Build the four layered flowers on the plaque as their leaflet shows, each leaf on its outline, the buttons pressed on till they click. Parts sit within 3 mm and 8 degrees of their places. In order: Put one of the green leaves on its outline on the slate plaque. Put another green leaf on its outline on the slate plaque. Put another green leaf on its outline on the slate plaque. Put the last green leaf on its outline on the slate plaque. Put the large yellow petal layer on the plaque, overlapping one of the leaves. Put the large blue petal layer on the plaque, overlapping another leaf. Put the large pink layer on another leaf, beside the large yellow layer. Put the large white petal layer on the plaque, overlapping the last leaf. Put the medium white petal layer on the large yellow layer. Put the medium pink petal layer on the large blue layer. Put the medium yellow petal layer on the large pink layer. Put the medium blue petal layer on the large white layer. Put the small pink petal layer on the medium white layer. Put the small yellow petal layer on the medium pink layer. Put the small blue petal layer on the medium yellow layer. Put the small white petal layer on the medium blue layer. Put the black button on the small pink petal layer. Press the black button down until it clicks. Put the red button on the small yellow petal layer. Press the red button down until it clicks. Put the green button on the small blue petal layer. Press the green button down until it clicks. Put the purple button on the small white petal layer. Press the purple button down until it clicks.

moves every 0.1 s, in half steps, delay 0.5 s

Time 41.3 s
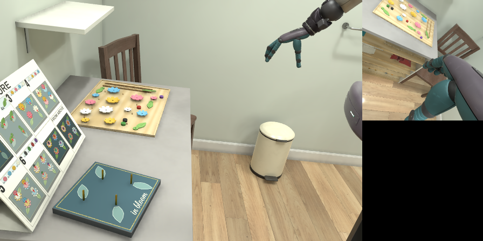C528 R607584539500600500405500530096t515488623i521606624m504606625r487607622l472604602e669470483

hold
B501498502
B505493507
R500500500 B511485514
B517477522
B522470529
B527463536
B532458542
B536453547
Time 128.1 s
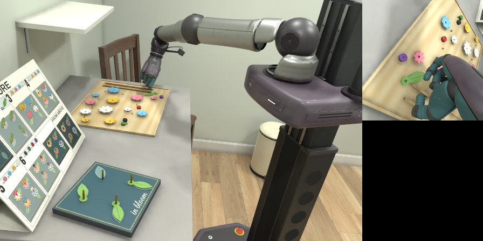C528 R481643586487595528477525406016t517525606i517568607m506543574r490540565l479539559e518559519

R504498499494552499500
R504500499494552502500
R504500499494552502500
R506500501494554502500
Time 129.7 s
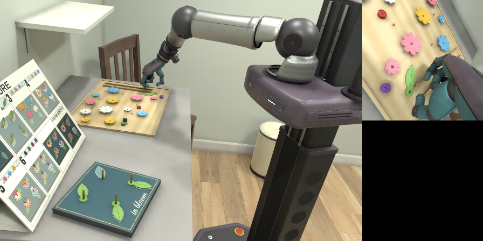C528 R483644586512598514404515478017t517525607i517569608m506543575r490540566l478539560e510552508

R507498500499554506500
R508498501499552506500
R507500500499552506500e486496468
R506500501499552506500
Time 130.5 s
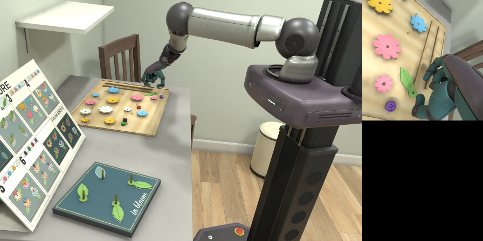C528 R485644586512599503407510537017t517525607i517569608m506543575r490540566l478539560e506548501

R507500500502552506500
R506500498502552506500
R509500498502552506500e491496472
R508500497502552506500
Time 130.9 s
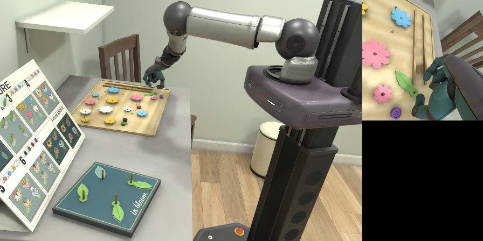C528 R485645586509600500419507559017t517525607i517569608m506543575r490540566l478539560e504547496

R509500498504552505500
R507500500504552505500
R507498500504548505500
R504498499504544505500
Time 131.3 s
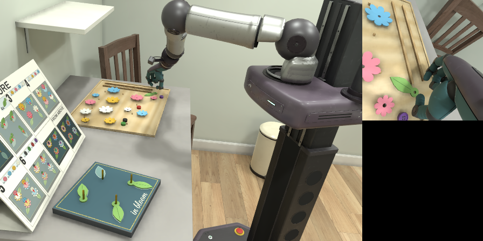C528 R486645586505600498439505579017t517525607i517569608m506543575r490540566l478539560e502545492

R504498499504534502500
R504498499504524502500
hold
hold
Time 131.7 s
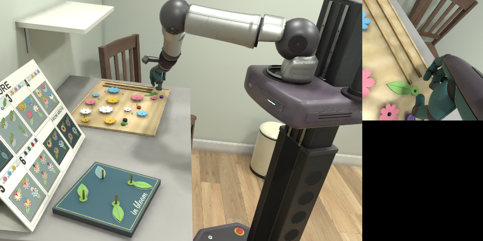C528 R487646586502600499466502594017t517525607i517569608m506543575r490540566l478539560e501544489

R503500498500502500500
hold
hold
hold
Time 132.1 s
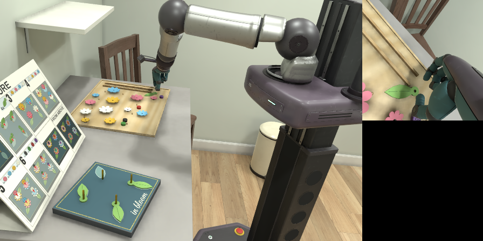C528 R487645586500600500481500598017t517525607i517569608m506543575r490540566l478539560e501545486

hold
R503498500498496501500
R503498500500490503500
R503498498498480504500
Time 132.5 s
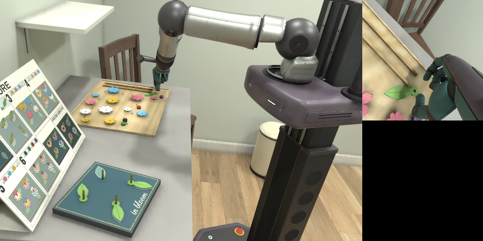C528 R487646586500600500482500598017t517525607i517569608m506543575r490540566l478539560e501546485

R503498498498470504500
R502498499498460507500
R503498500498456507500
R501498502499452508500
R500498500499450508500
